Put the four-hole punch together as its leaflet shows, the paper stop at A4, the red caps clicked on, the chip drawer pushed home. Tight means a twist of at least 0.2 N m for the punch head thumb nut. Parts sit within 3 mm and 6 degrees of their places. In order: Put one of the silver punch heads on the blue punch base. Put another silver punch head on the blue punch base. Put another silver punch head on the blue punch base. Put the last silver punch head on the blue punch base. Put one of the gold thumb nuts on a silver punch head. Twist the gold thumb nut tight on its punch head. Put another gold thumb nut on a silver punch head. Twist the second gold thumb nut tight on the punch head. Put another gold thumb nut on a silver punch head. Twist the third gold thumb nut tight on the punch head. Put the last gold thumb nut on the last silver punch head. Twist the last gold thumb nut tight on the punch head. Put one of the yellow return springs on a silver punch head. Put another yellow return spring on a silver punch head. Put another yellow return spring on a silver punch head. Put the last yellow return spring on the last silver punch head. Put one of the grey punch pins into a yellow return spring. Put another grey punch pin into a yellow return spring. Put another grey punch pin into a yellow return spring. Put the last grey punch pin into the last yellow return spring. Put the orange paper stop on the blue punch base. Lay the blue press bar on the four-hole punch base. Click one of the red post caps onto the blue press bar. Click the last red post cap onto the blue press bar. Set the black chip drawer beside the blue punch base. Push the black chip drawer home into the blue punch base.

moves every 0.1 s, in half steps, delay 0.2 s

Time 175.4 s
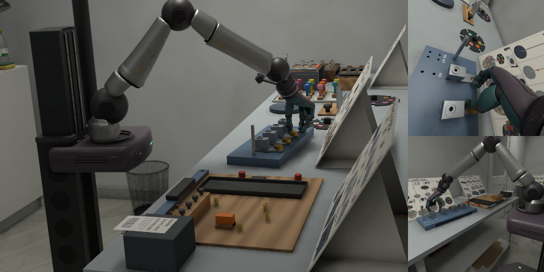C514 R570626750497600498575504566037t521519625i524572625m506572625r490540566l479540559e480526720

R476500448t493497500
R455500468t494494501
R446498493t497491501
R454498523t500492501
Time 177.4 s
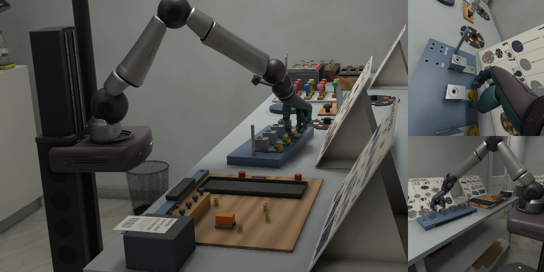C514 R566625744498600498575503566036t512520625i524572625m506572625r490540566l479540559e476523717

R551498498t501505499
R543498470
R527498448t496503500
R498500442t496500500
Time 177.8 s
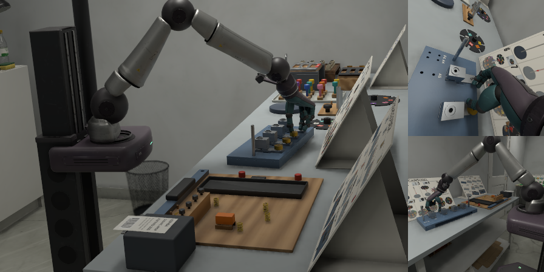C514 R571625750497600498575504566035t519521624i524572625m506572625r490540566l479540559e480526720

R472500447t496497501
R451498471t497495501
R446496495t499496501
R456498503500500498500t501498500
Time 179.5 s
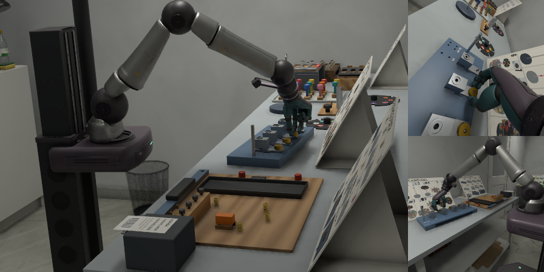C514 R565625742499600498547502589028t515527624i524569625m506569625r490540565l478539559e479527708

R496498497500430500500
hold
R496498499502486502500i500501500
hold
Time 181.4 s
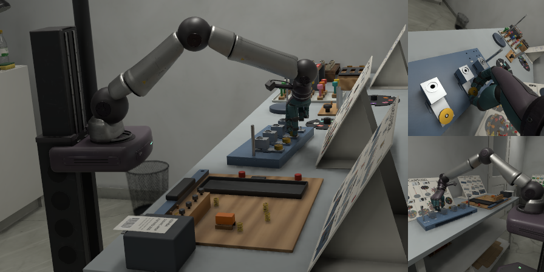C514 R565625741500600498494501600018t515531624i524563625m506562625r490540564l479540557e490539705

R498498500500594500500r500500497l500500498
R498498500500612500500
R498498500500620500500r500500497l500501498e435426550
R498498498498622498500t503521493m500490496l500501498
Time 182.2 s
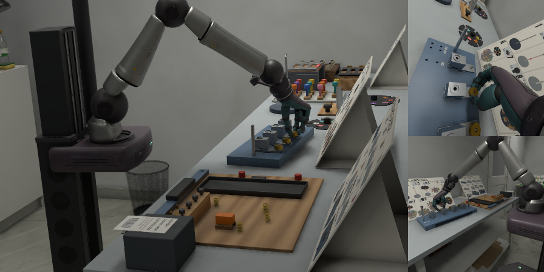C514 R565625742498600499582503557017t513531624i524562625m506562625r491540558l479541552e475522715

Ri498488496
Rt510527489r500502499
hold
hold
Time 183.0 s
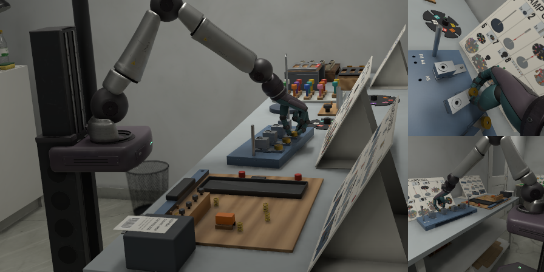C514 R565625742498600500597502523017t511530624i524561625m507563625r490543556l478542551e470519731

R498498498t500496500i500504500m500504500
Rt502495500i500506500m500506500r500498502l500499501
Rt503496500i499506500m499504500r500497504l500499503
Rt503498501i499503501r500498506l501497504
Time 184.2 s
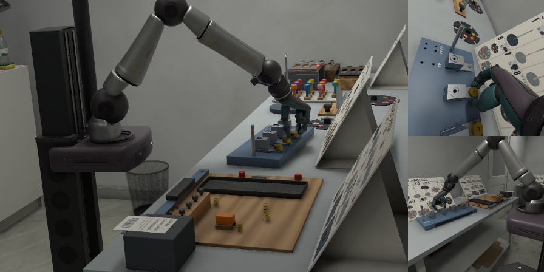C514 R565626742498600498578503563029t515525624i523569626m506569625r490540565l479539559e474521717

R498498498502438500500
R496498497502470500500
R496498499
hold
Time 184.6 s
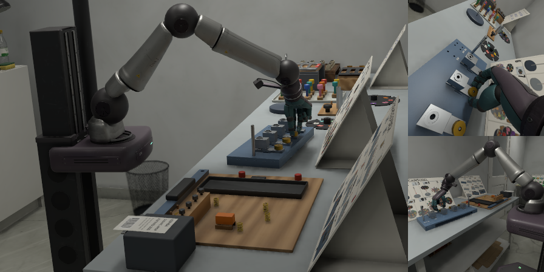C514 R565625741500600498539502592029t515525624i523569626m506569625r490540566l479539559e481529706

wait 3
Rt500505500i500494500m500495500
hold
Rt500505500i500494500m500495500
Rt501500500i500498500m500495500
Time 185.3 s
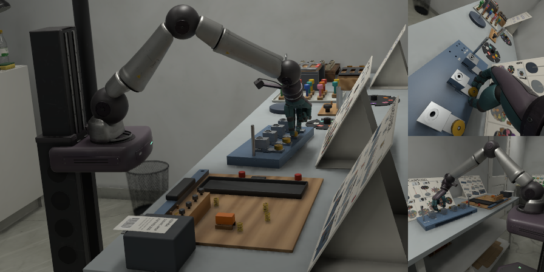C514 R565625741499600498537502593027t515526624i523568626m506568625r490540566l479539559e482530705

Rm500495500
Rt501510497i499493498m500496498
Rt502522493i499488496m499492496r500500497l500500498
Rt502523492m499491495l501500497
R498498498500516500500t502522493i498488496r500500497
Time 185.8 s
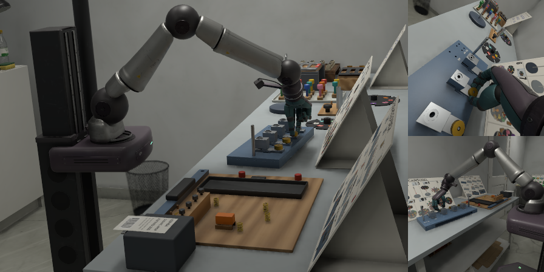C514 R565625742499600498537502593019t515529624i524563626m507563626r490540566l479539559e482530706

R498498500500550500500r500500497l501501498
R498496500500582500500r500500497l500500498
R498496500500602498500t505522493i498488496m500490496r500500497l500500498e451446570
R500498498498608498500t507525491i498488496m500488495r500500497l500500498
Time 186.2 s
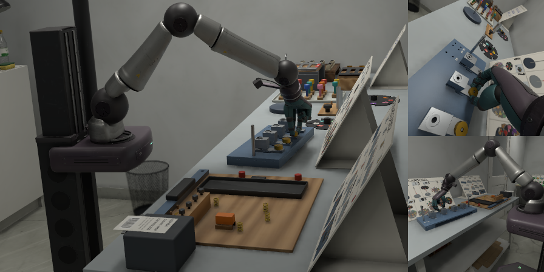C514 R565625742499600499550502587017t513530624i524562625m506563625r490540561l479540556e481529706

R501498496498608500500t509528490i497488496m499485494l500501498
R501498496498596500500t511529489m499484493r500501498l500501498
R501496494500566498500t514528489i497489496l500501498
hold
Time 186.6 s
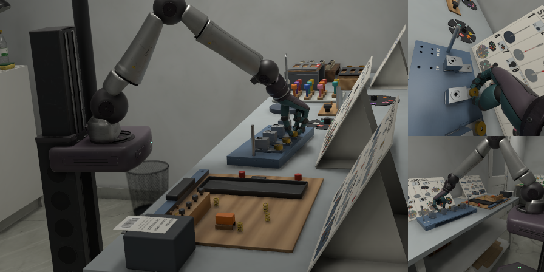C514 R565626742497600499590503543015t507532623i524559625m507564625r490540558l479540553e473521720

Rt517528489r499501499l500501499
hold
Rt518528488m498483492r500501499
Rt514526491m498485493
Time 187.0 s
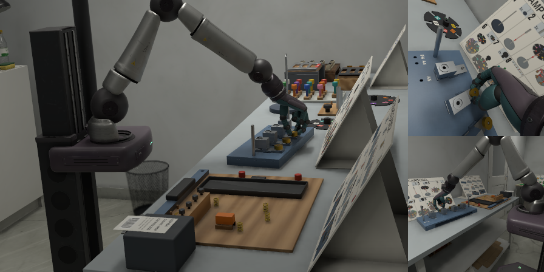C514 R565625742498600500597502523014t507532623i525558625m508564625r490541557l478541551e470519730

Rt508512497i498496498m499493497
Rt500499500i500501500m501500500
Rt500497500i500502500m501503500
Rt500496500i500504500m500504500
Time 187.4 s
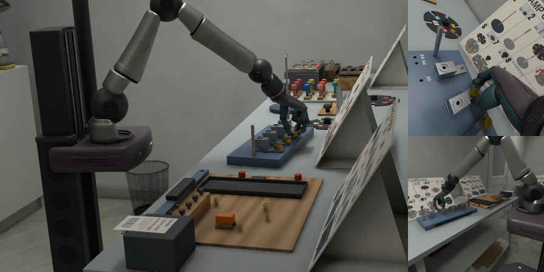C514 R565625742498600500597502523015t507531623i525558625m507564625r490542556l478542551e470519731

Rt503494500i499508500m499507500r500498502l500499501
Rt506495501i499509500m499503500r500499506l501498505
Rt506497501i498507500l500499503
R496500501500498500500t505500501i499502500r500500504l501498503
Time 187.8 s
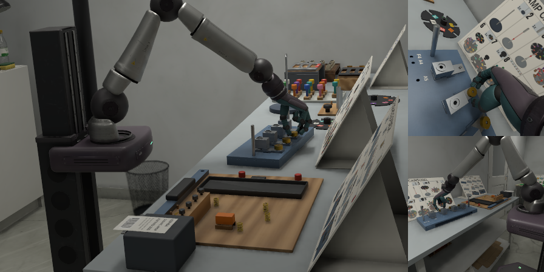C514 R566625741499600500597501523027t508526623i525566625m507570625r490541557l478541552e470519731

R496500499500476500500r500500502l501498503
R498500500500446500500i500499500r500500502
R498498498500416500500t501500500i500499500r500500502l500500502
R500496498500400500500r500500502
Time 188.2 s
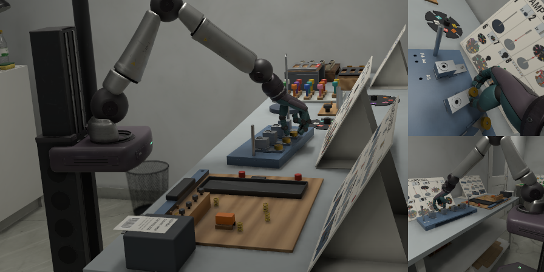C514 R565625742498600499596502529030t514525625i524570625m507570625r490540563l479538557e470519730

R498494498500390498500r500500502l500500501e546546405
R498494498502388498500l500500501
R498496498502406498500
R498498498502442500500l500501501
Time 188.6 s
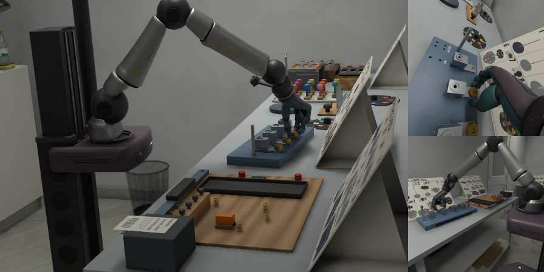C514 R565625742499600498566503575030t515524625i524569625m507570625r491540565l479538558e476523712

hold
hold
hold
hold
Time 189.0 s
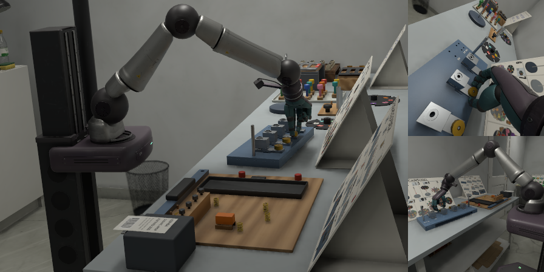C514 R565625741500600498537502593030t515524625i524569625m507570625r490540566l479539559e482530706

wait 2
Rt500505500i500496500m499495500
R496500501
Rt500505500i500495500m500495500
R498500502500504500500t500505500i500495500m500495500
R498498500500534500500t501500500i500495500m500495500
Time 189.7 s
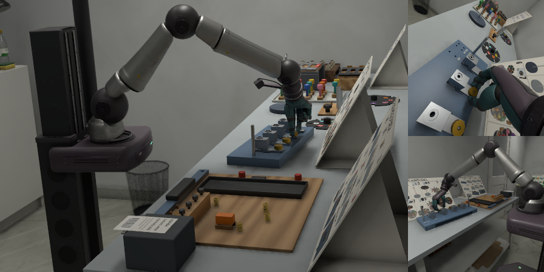C514 R565625741499600498537502593023t515528625i524566625m506566625r490540566l479539560e482530706

R498500500500570500500t501505498i499498499m500498499
R498498500500598500500t502518495i499494498m500494497r500500498l500500498
R496498497500608498500t504529489i498490496m499489494r500500497
R498498500500608498500t507530488i498488496m499487494l501500497
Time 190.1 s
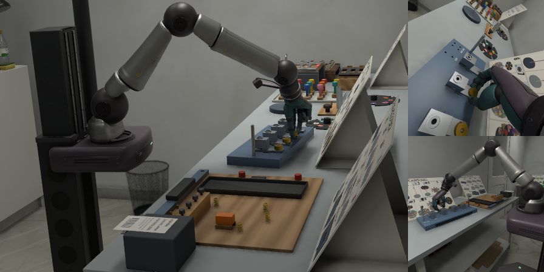C514 R565625742499600498551502586020t514528625i524563625m506562626r490540566l479539560e480527708

R498498498500604498500t510530488i498488496m499484493r500500497
R500496498500578498500t512529489r500500497l501501498
Rt513528489l500500498
Rt515528489m499483492r499500497l500500498
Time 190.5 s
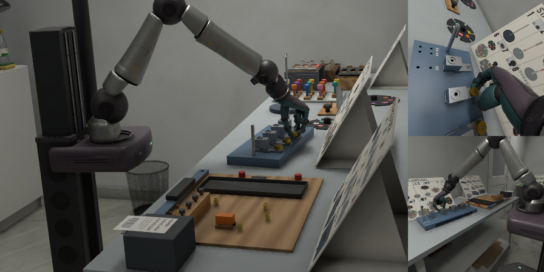C514 R565626742498600500591502542015t508532623i524561624m506564625r491540563l479539557e472520721

hold
Rt517528489r500501497l500501498
R501496494498502500500
Rt519529488m499483492r500501498l500501498
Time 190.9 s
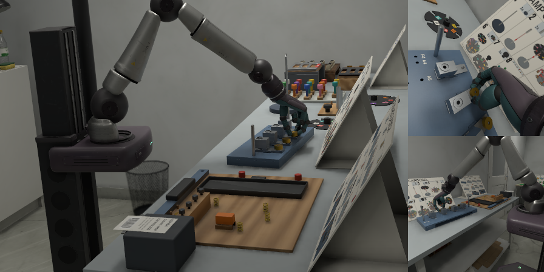C514 R565626742498600500597502524014t507533623i525559624m506564625r490540559l479540554e470519729

hold
hold
Rt511518495i498494498m500489496
Rt501503499i499499499m500498499
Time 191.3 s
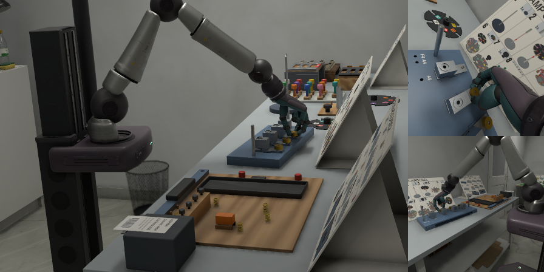C514 R565626742498600500597502524014t509532623i525559624m505564625r490541557l478541552e470519730

Rt499499500i500502500m500502500l500500501
Rt499497500i500504500m500504500
Rt501493500i500507500m500506500r500500502
Rt504494500i500507500m500504500r500498503l501499504
Rt505496501i499505501r500499505l500499503
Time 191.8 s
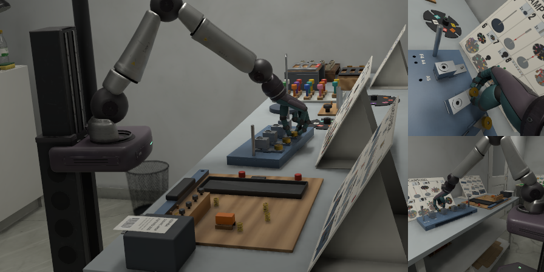C514 R565625742498600500597502523020t508529624i525563625m506566625r490541557l478541552e470519730

Rt505499501m501500500l500500503
R496498499500488500500l500500503
R496500499500460500500t502501500i499500500r500500502l500500502
R498498500500430500500r500500502l500500502e526516403
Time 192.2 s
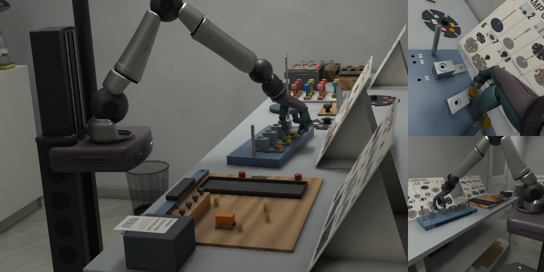C514 R565625742498600499597502523031t513524624i525569625m506570625r490540562l478540556e470519730

R498498498500408500500r500500502
R500496498502396498500r500500502
R500496500502390498500r500500502l501499501
R498496498502394498500
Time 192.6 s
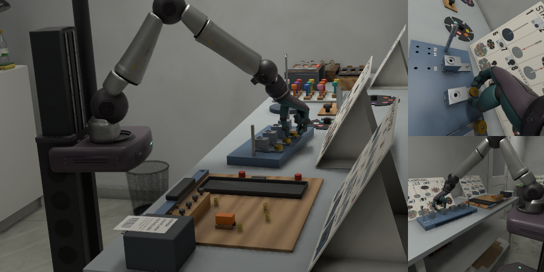C514 R565626742498600498586503552030t515524624i524569625m507569625r490540564l478540558e473521718

R498496498502424500500
R497498495502458500500
hold
hold
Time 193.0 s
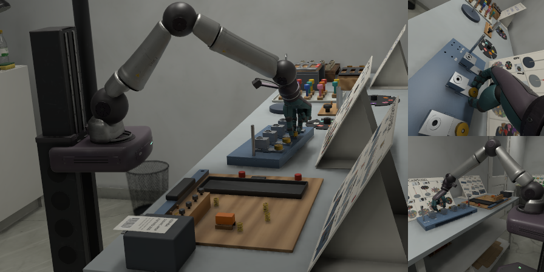C514 R565625742500600498543502590030t515525624i524569625m507570625r490540566l479539559e481529705

R498498500
hold
hold
hold
R498498500
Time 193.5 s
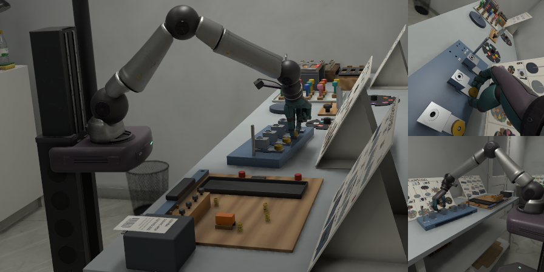C514 R565625742499600498537502593030t515525624i524569625m507570625r490540566l479539559e482531704

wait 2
Rt500505500i500495500m500495500
R498500500
Rt500505500i500495500m500495500
Rt501500500i500495500m500495500
Rt500499500i500495500m500495500
R498498500t500502500i500499500m500499500
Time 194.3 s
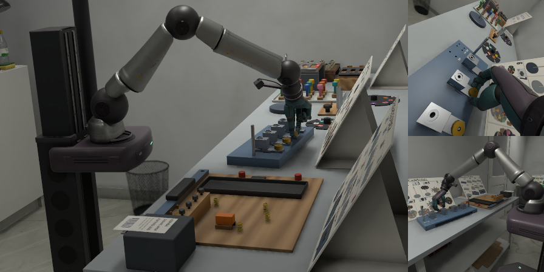C514 R565625742499600498537502593022t515528625i524565625m507565625r490540566l479539559e482531704

Rt501514496i499495498m499496497r500500499l500500499
Rt503526491i498491496m499491495r500500497l500500497
Rt504531488i498486495m499487494
Ri498486495r500500497
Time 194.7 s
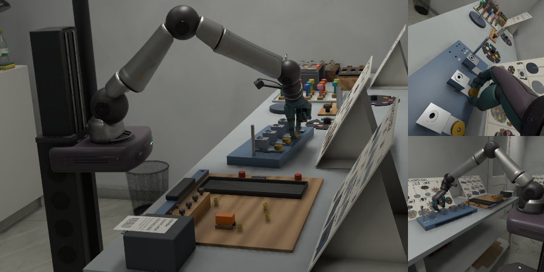C514 R565625742499600498537502593020t515528625i524563626m506563625r490540566l479539559e482531705

R498498502500520500500i498485495r500500497l501501498
R498498502500554500500l501501498
R498498500500586500500i497486495r500500497l501501498e457450550
R498498500500604500500r500500497l500500498
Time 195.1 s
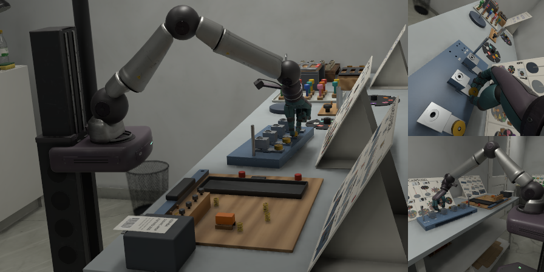C514 R565626742499600498538502592017t514531624i524562625m506562625r490540562l479540556e482530705

R500498500500608500500
R500498498498606498500t512529489i497489496m499486494r500501498l500500498
R501498496498592498500t516528489i498490496m499485493l500501498
R501496496498562498500t520528489m499484493r500501498
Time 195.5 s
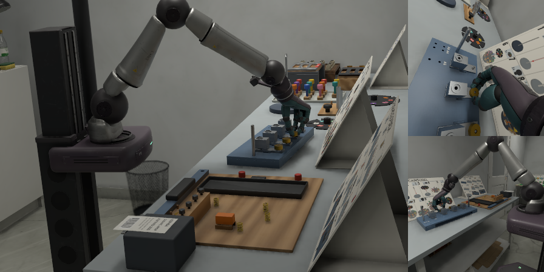C514 R565626742498600499579502561015t506531623i524559624m506563625r490540559l479540553e475522714

hold
Rt519528489r499501499l500501499
hold
hold
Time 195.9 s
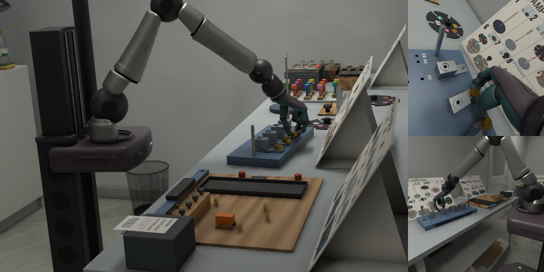C514 R565626742498600500597502525014t507532623i525558624m505563625r491541557l478541551e470519729

Rt513526491m500486494r500501500
Rt507512497i498496499m500493498
Rt500499500i500501500m499500500r500499500
Rt500498500i500503500m500502500r500499500
Rt501496500i500505500m500504500
Rt504492500i500509500m500509499r500500503l500499501
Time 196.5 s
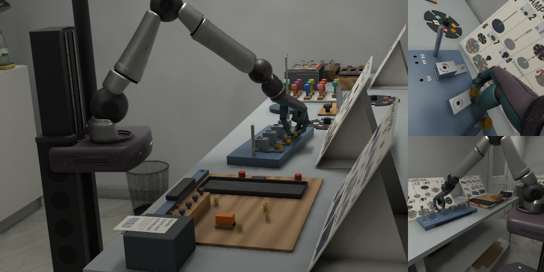C514 R565626742498600500597502524016t508530624i525558624m506564626r490542556l478542551e470519730

Rt506492500i500510500m500506499r500499504l501498505
Rt505496501i499507501m501503500r500501505l500499504
R496498499r500500505l501498504
Rt502501500r500500504l501498503
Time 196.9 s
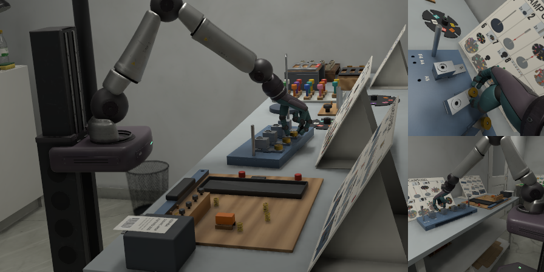C514 R565625742498600499597502523032t511523624i525568624m505571625r490541559l478541553e470519730

Rt501501500r500499503l501499503
Rt501501500r500500502
Rr500500502
R498486500l500500501
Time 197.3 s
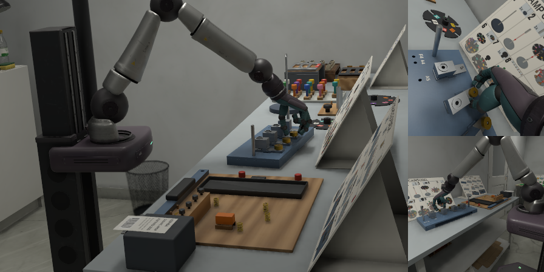C514 R565625742498600499597502523034t515522624i524571625m507571625r490540565l479539558e470519730

R498468500l500500501
R497434495500502498500l500500501
R492404488500504498500
R478386467502514500500
R462382439502524500500
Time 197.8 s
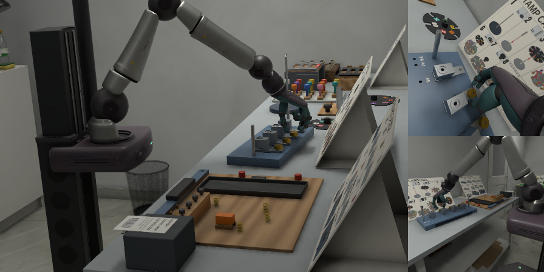C514 R565621742498600499597502523034t515523624i524571625m507571625r490540566l479539559e468518731

R442404406502538500500
R427436381502548498500
R417468367504556499500
R413488359504558499500
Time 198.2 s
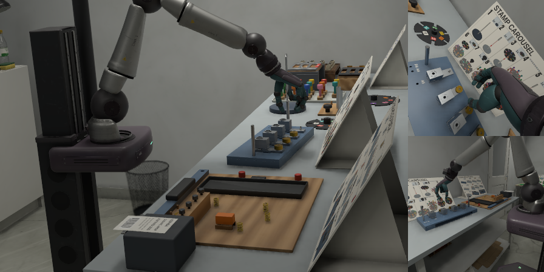C514 R560603734499600501599501512034t515523624i524571625m507571625r490540566l479539559e455511731

R411498357504560499500
R411500357502560498500e447486497
R411500357502560498500e453490499
R411500357502560498500
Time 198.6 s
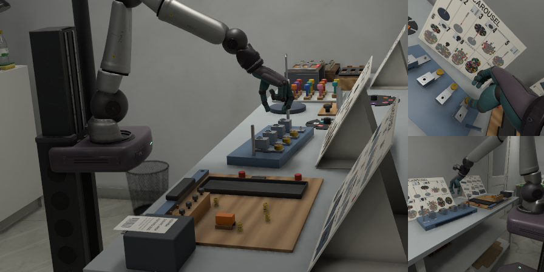C514 R547599712500600503598500479034t515523624i524571625m507571625r490540566l479539559e442506729

R411500357502560498500
R411500357502558498500
R411500357502558498500
R411500357502558498500
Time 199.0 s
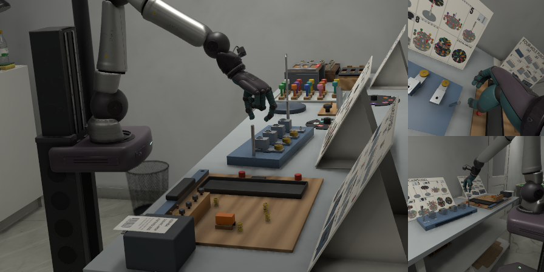C514 R532599688503600505585500447034t515523624i524571625m507571625r490540566l479539559e435505728

R413500358502560498500
R413500358500560498500
R413500359500560498500
R411498359499560496500
